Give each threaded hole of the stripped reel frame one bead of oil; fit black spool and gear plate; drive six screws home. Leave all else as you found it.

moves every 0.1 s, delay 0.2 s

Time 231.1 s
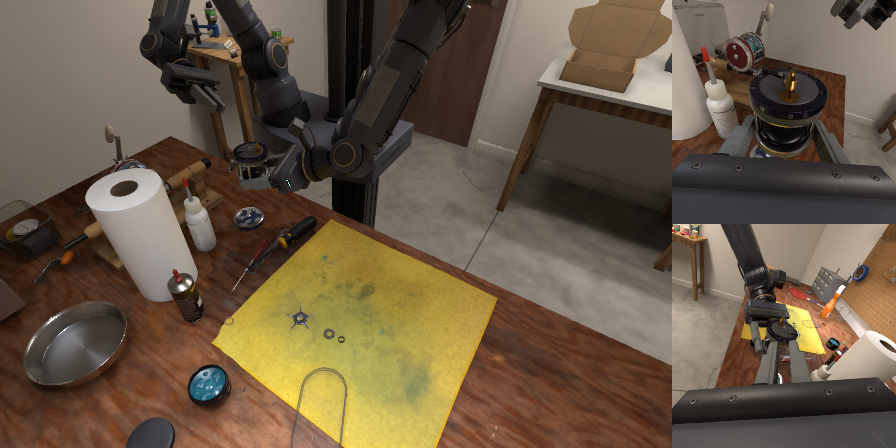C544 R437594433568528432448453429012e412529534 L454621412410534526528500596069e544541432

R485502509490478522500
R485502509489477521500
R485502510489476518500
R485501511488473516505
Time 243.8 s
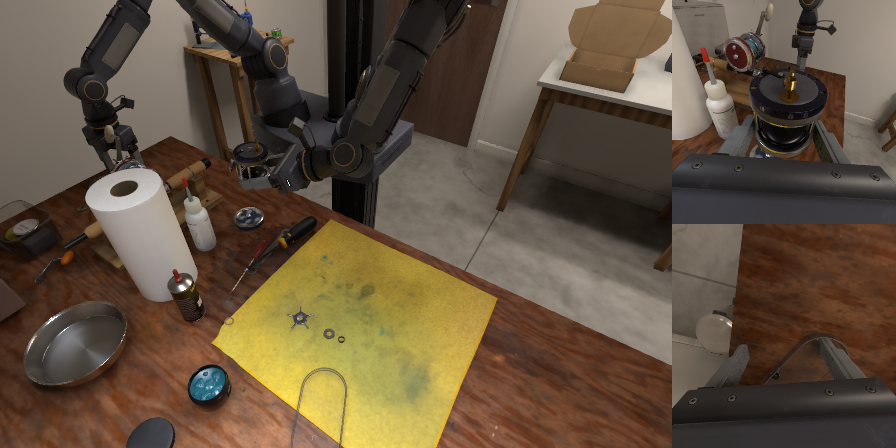C544 R358650456500600501597500475088e398546506 L454621412410534526528500596069e544541432

hold
hold
R501499501
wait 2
R501501501
R500502501
R500503501
R500502501499499500500
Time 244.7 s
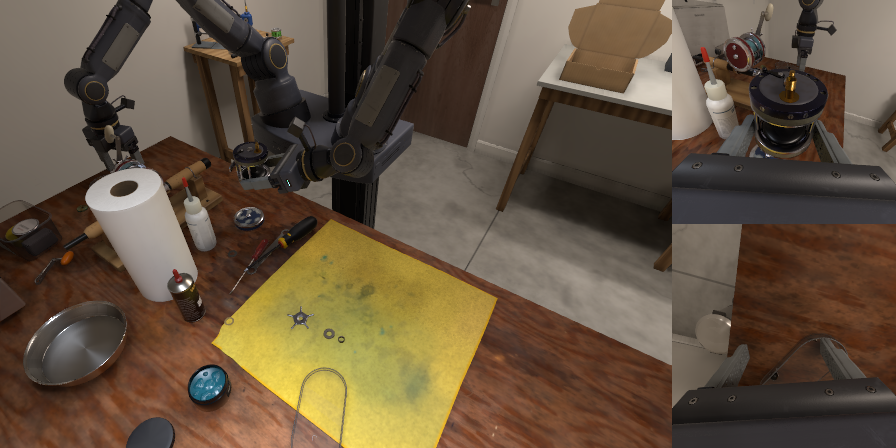C544 R359650456500600501597500474088e398546506 L454621412410534526528500596069e544541432

R500501500499495500500
R500500498500492500500
R500499497500490500500
R499499497500490500500
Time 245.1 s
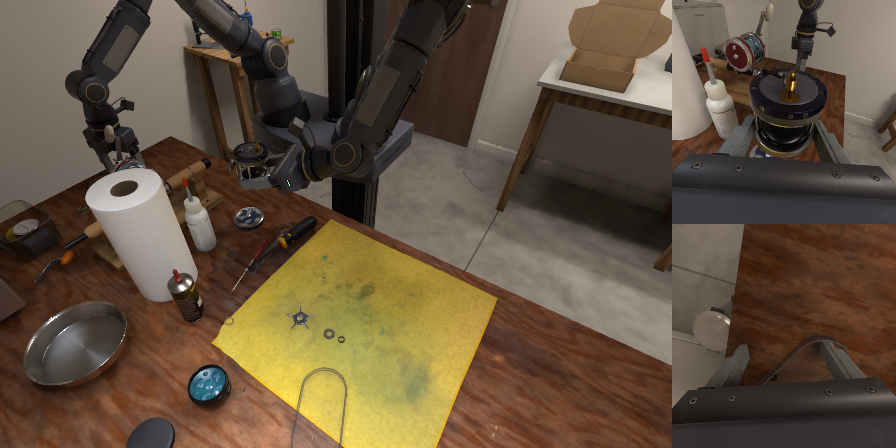C544 R358651455500600500598500479088e397546506 L454621412410534526528500596069e544541432

R499499497500490500500
R499499497500490500500
R500499497500490500500
R500500497500490500500
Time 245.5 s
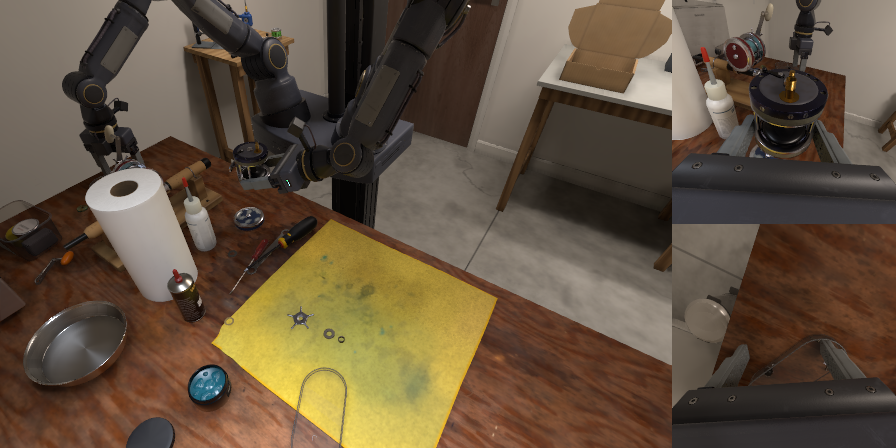C544 R358651453500600500600500494088e396547506 L454621412410534526528500596069e544541432

R499500497500491500500
R498499498500492501500
R498499499500494501500
R498499499
